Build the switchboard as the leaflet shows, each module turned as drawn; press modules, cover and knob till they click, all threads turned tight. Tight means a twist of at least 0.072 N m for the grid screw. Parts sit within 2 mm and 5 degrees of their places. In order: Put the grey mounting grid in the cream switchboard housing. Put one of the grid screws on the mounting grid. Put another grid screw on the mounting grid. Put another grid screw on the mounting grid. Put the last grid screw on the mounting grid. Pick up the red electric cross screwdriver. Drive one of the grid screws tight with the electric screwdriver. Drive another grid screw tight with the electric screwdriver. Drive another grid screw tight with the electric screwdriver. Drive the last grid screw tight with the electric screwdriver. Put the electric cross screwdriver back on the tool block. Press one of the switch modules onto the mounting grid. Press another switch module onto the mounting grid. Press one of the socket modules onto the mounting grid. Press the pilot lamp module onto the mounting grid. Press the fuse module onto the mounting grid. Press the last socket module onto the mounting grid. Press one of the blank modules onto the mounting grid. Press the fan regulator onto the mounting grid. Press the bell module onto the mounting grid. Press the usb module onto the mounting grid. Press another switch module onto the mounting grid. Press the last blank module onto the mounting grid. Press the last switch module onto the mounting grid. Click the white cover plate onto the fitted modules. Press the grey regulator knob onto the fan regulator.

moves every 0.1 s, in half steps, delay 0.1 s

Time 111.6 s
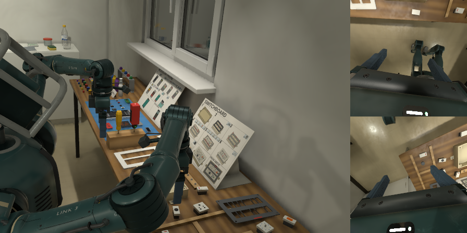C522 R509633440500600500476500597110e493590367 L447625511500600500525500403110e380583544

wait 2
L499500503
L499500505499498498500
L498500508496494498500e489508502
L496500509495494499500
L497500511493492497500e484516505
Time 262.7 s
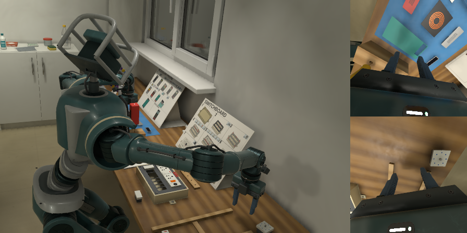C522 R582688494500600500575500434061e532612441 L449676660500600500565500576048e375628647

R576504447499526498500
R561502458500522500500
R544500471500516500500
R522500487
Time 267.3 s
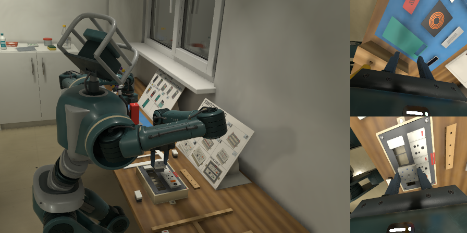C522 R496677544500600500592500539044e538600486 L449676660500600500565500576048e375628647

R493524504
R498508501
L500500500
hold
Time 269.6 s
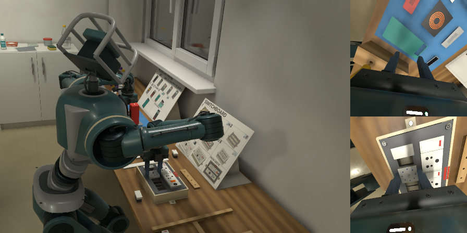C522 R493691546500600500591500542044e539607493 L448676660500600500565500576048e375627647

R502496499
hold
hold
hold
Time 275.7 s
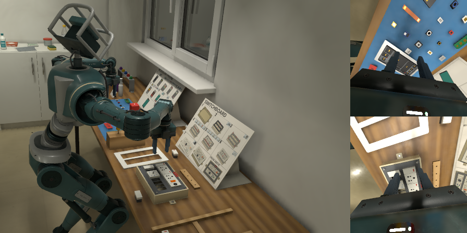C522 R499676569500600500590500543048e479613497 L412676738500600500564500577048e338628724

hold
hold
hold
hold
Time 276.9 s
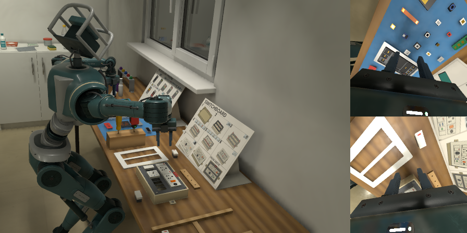C522 R503679594510600502600490500045e492606517 L411676740500600500564500577048e338628726

R523512600512554488500
R521512602513554487500
R522510599513554487497
R522510599514554489500
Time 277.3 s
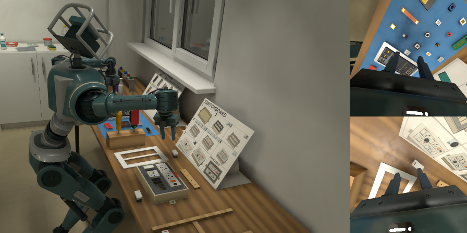C522 R508682616519598504590484459043e501604540 L411676740500600500564500577048e338628726

R522512599515554491500e508504595
R523510600517552490500e502510597
R523510600519552489500e497518593
R525510599520552490500e491520590
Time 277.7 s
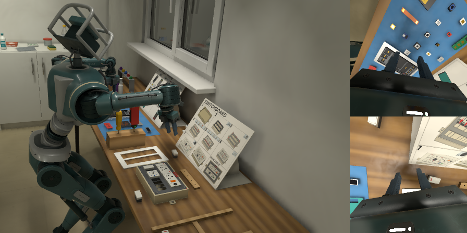C522 R513684639528596506565486425042e504606562 L411676740500600500564500577048e338627726

R527510598520552490497
R535510593520546490500
R546508589518538491500
R563506577513528494500
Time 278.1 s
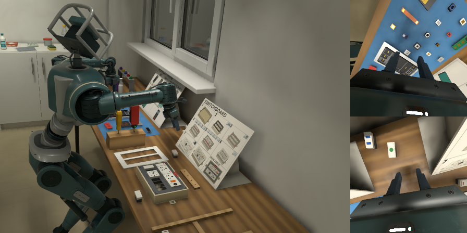C522 R519686660536593508532495405039e500612582 L411676740500600500564500577048e338628726

R570502563509518495500
R562500542505510497500
R547500523
R527500510
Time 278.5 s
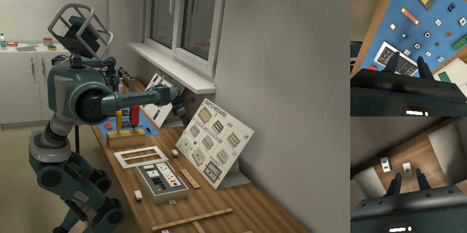C522 R532687672539592508520500402039e495619596 L411676740500600500564500577048e338628726

R511498503
hold
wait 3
R502500499
hold
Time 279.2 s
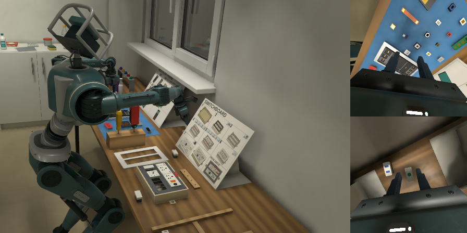C522 R535687673540591508520500402039e494620598 L411676740500600500564500577048e338628726

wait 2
R498522501
R497540502500498500494
R498540501
R500530500
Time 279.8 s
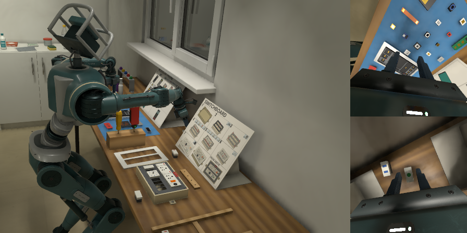C522 R534691673540591508521500402035e493623598 L411676740500600500564500577048e338628726

R498516501
hold
R500500500
R500500500502500499477
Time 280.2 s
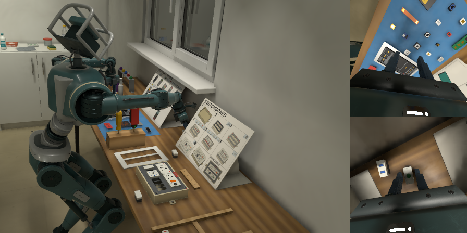C522 R534695673540591508521500402033e493625599 L411676740500600500564500577048e338628726

hold
R500500500500500500500
hold
hold
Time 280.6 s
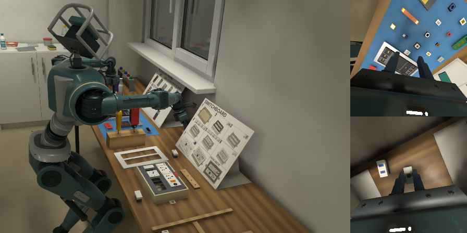C522 R534695673540591509521500402021e493625598 L411676740500600500564500577048e338628726

hold
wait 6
R498488501
R497472499
R492456486
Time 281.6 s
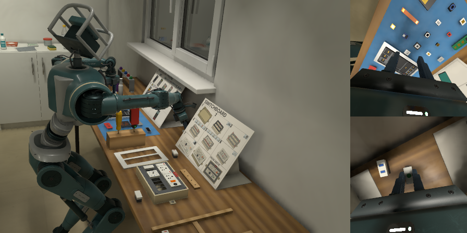C522 R534694674540591509521500402021e493623598 L411676740500600500564500577048e338628726

R482450471
R472456454
R462466441
R455472429
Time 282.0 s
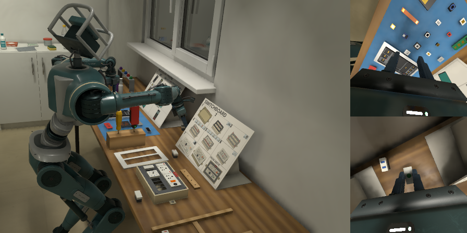C522 R530685668540591509521501402021e498616590 L411676740500600500564500577048e338628726

R450476420499498503500e520456425
R450480413
R455484410498498501500
R467492406
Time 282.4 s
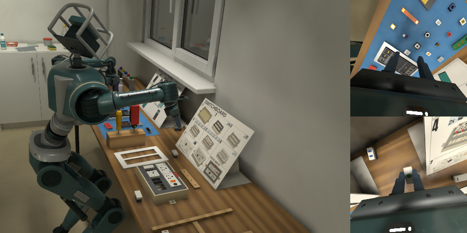C522 R519679651540591510522501403021e502607573 L411676740500600500564500577048e338627726

R475496401498498501500
R483498398498496501500
R488502398498494501500
R490502398498494501500e484496395
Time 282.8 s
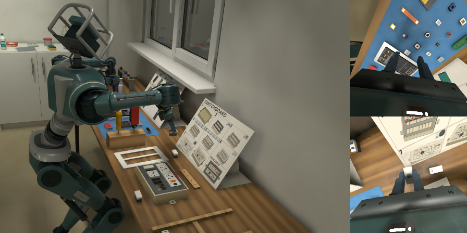C522 R513677629540591511525501403021e503604552 L411676740500600500564500577048e338627726

R490502398498496501500e477500395
R490502398498496501500e468508393
R490502398500494500500e456514389
R489500400500494500500
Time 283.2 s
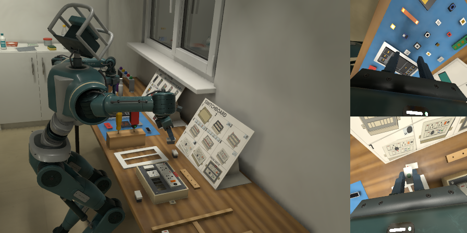C522 R511678607539591512529500404021e498604529 L411676740500600500564500577048e338628726

R489500400498496501500
R490502398498496501500
R490502401498494501500
R490500401500494500500
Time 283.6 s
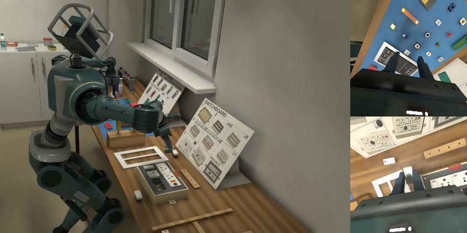C522 R509678584538591514533500406021e482612503 L411676740500600500564500577048e338628726

R489502400500496500500
R489502400500496500500
R489500400498494501500
R489502400498494501500
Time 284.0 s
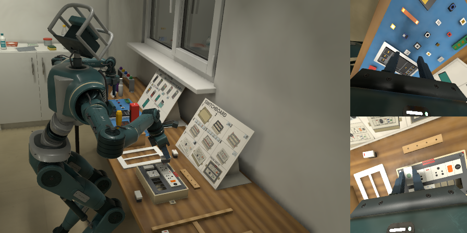C522 R506678559537591516537501407021e447631482 L411676740500600500564500577048e338628726

R490502398500496500500
R490502398500496500500
R490504406497494499500e407526505
R492510432497496499500e440520508
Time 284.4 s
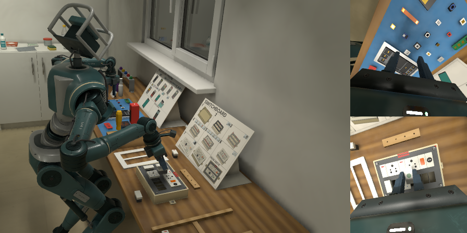C522 R504678539537591517540501408021e427637481 L411676740500600500564500577048e338628726

R497512460
R500510481
R500504496
hold
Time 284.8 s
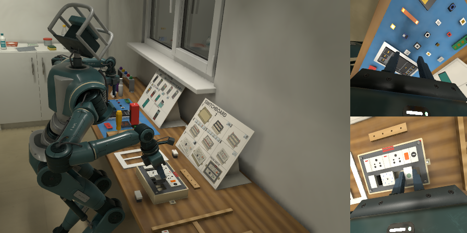C522 R503680529537591517542500409021e418640482 L411676740500600500564500577048e338627726

hold
R500514500500498500500
R501530497
R499532498
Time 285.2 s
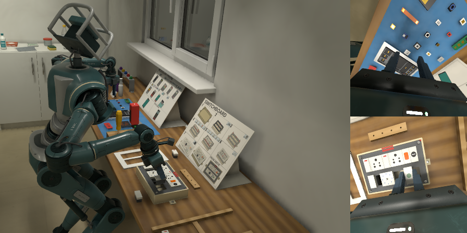C522 R503682529537591517543500410021e418639482 L411676740500600500564500577048e338627726

R499526498
R500518500
hold
hold
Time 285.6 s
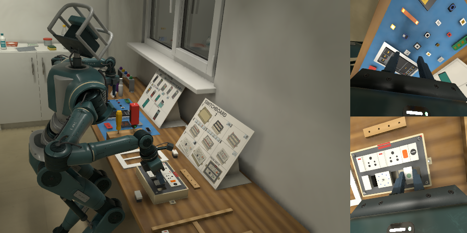C522 R503687528537591517543500410021e417639482 L411676740500600500564500577048e338627726

hold
R503512501e501510502
R503520501e501508502
R503524501
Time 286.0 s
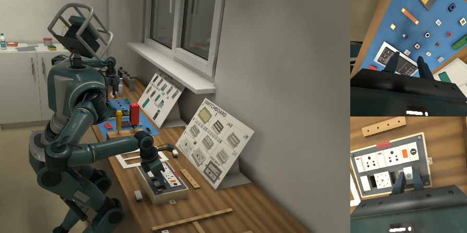C522 R503688528537591517543500410021e417640482 L411676740500600500564500577048e338627726

R503530501
R503526501
R503522501
hold
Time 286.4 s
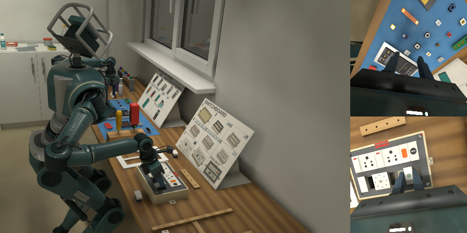C522 R503689528538591517543499410021e417640483 L411676740500600500564500577048e338627726

hold
R500508500
R499498498
R499496498
hold
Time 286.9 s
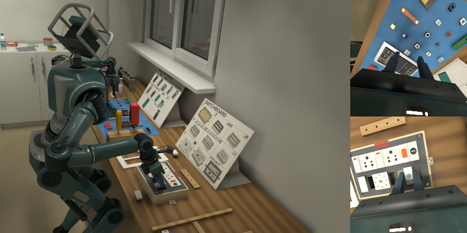C522 R503689528537591517543500410021e416640483 L411676740500600500564500577048e338627726

hold
R500494500500500500510
R500494500500500500507
R498498501
hold
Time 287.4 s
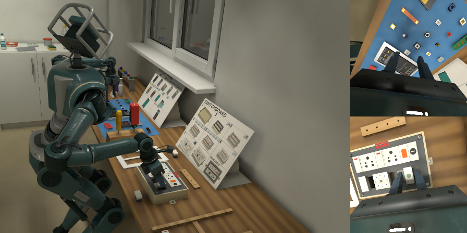C522 R503689528537591517543500410029e416640482 L411676740500600500564500577048e338627726

R500494500
R500480500
R500472516e511504498
R504474542502496499500e528504497
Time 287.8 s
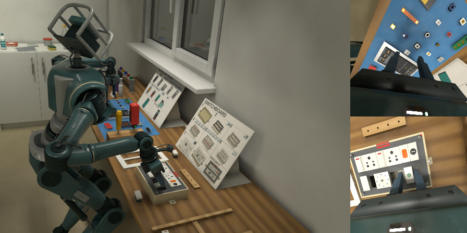C522 R503687528537591517543500410028e416639482 L411676740500600500564500577048e338627726

R507482566503494498500e545496494
R507490582503494498500e560490492
R506494592504492495500
R509496600504492495500
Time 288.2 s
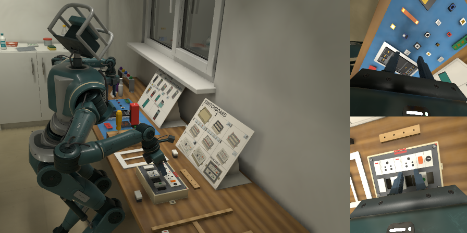C522 R504683542538590520546501411028e426639481 L411676740500600500564500577048e338628726

R510498602504492495503
R507500601502492496500e621440518
R505502602503494498506e631434536
R505506605503496498500
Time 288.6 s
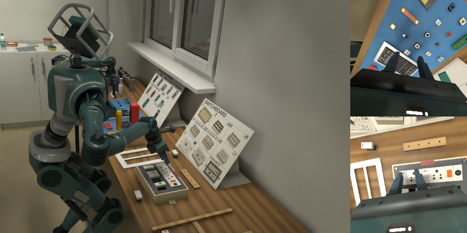C522 R506682564539589525551501414031e450629483 L411676740500600500564500577048e338627726

R504508603503498498505
R504508603
R505508602502498499504
R505508602502496499500
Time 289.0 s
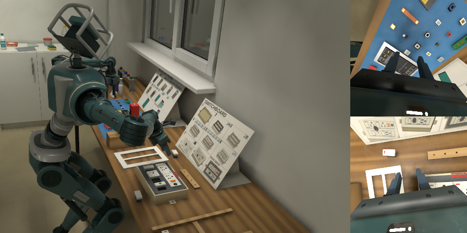C522 R507684587540588527553502415039e479617499 L411676740500600500564500577048e338628726

R504506600503498498504e575482609
R502506601502498499500e563486609
R504508603501496497505e552496609
R505510602e540502609
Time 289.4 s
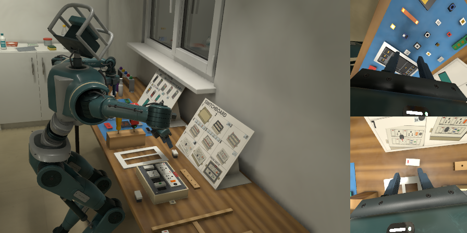C522 R507685610540587529555503416047e497613524 L411676740500600500564500577048e338628726

R504508600502498499504e529504602
R505506602503498498500e520506595
R511506600503496498500e511508596
R522504599504494495500
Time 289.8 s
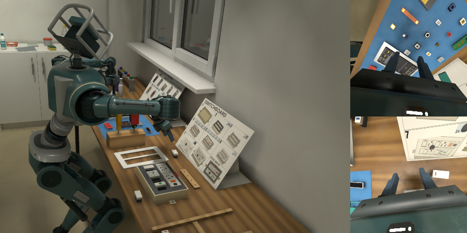C522 R508688633540586530556503417056e504614548 L411676740500600500564500577048e338628726

R536504595504490495500
R548502592505488492500
R554500589507488491503e494510560
R555498588507488491500e490510562
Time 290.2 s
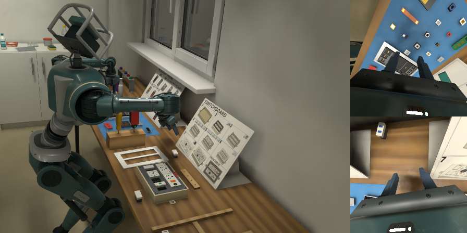C522 R515689655541584535561503421056e505617565 L411676740500600500564500577048e338627726

R559498586508488490500e488516558
R559500586507488489500
R559498586505488490500
R558498584505488490500
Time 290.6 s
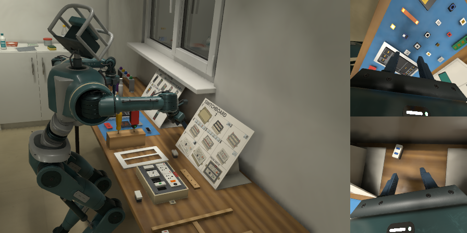C522 R527689675543579543568502427059e502621580 L411676740500600500564500577048e338628726

R550500572505490490500
R538500552505492492500
R525498529504496495500
R513498511
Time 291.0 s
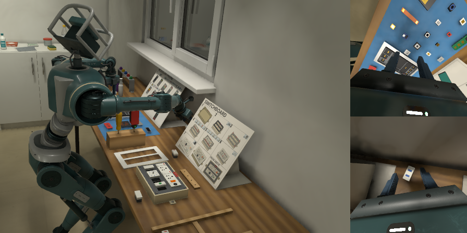C522 R537689691544575549574501432059e496627593 L411676740500600500564500577048e338628726

hold
hold
hold
hold
hold
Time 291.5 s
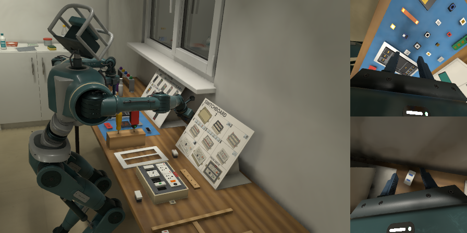C522 R539688692545574550574500433059e495627595 L411676740500600500564500577048e338628726

R502500499
hold
R502500499
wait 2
R498516504500498500500
R496534505500496500500
